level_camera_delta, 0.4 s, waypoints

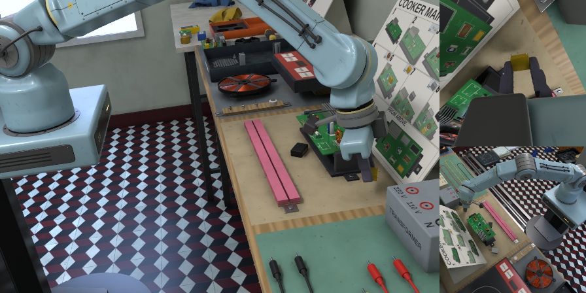R 221 423 710, 21 97 -9, -39 0 -92, 25. Camera 469, -5 45 89, 99 10 0

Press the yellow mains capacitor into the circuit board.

R482454517485436485476
